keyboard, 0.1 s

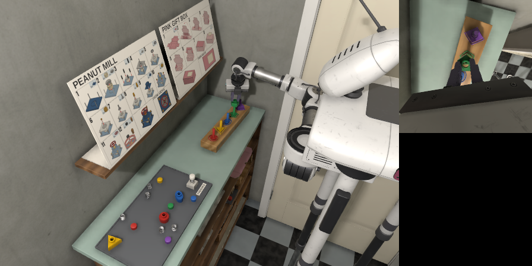R 195 867 1326, 1 97 26, 100 0 -1, 20. Base. Camera 1015, 1 64 77, 100 -1 0

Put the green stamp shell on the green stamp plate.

> f6 x20
